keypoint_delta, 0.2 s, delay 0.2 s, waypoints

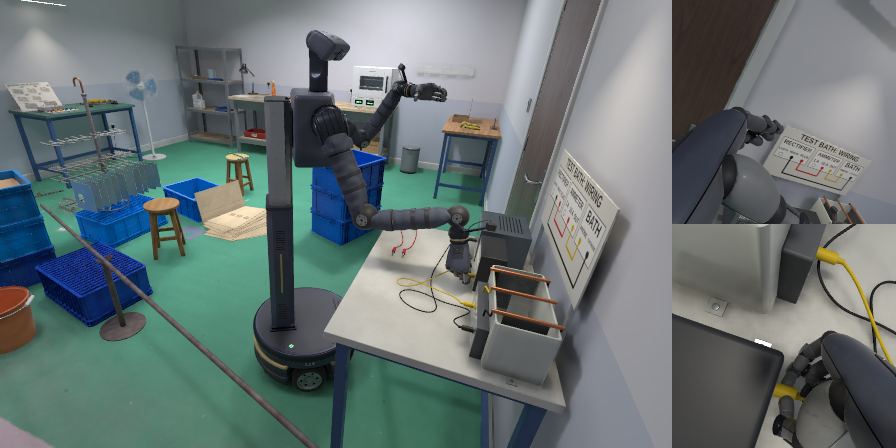R 483 664 983, 50 82 28, -37 50 -78, 0, tips 14 36 105, 18 57 107, 7 45 63, -10 43 56, -22 42 51. L 398 144 1539, -1 26 -96, -96 28 8, 96, tips 15 12 123, 21 -106 124, 4 -106 125, -13 -107 122, -28 -104 102. Base. Camera 699, 2 44 90, 100 -4 0

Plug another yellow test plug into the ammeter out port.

R509500496500501496504496503t507523487i505479484m500500500r500501501l501499501 L504501497499500501500501500 B500500501
